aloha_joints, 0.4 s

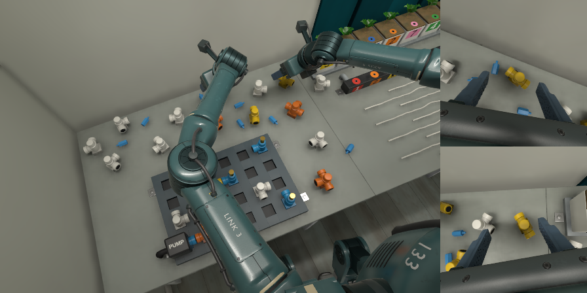R joints 93 3 -111 49 -91 48 33, 689 -1 101, 50 18 -85, 32 -95 -1, 80. L joints 90 23 -101 56 -109 61 57, 706 222 101, 49 14 -86, 28 -96 1, 79. Torso joints 378. Base. Camera 147 300 798, 44 -5 -90, -24 -97 -6
[1.567, 0.405, -1.771, 0.970, -1.898, 1.068, 0.988, 0.72, 1.624, 0.052, -1.936, 0.858, -1.581, 0.842, 0.576, 0.72, 0.378, 0.000, 0.000, 0.000]

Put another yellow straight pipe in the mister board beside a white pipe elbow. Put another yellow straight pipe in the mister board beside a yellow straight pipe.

[1.545, 0.319, -1.769, 0.846, -1.902, 1.059, 0.979, 0.72, 1.593, 0.035, -1.927, 0.765, -1.563, 0.848, 0.520, 0.72, 0.378, 0.000, 0.000, 0.000]
